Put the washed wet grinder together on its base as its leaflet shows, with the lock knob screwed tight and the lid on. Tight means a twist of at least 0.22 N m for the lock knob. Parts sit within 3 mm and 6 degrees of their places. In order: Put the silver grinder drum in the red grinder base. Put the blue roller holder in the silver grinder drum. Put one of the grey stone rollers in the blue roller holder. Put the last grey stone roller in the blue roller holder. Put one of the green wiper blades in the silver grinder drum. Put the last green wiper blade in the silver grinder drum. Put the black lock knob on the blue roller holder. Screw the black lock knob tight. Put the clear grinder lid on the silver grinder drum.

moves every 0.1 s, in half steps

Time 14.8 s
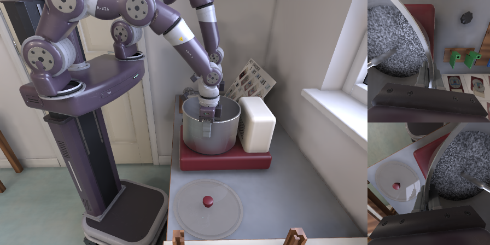C532 R517616406498600500522501598009e469509402 L530617462500600500518500598008e502494468

hold
R500490498 L494492499
hold
R500488498500502498500
hold
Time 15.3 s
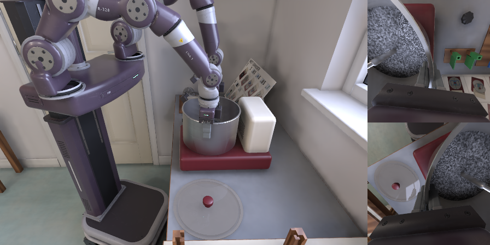C532 R517617406498600500522501598009e469510402 L529618462500600500518500598008e503495468

hold
R498492498 L494494499
R498504498500502498517 L494504499502504500517
hold
hold
hold
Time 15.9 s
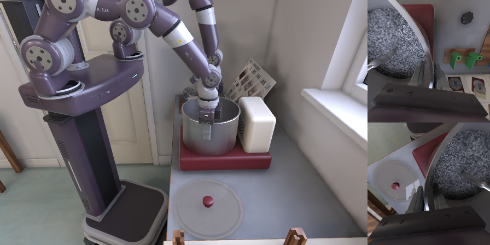C532 R518617406500600500522500597026e469511402 L529619462500600501519499598025e504496468

R496494499 L498490498500500502500
R496466501 L496450499
R496436501500500500503 L496408501500500500505
R496422499 L497390508
R496420499 L498394522500498498507
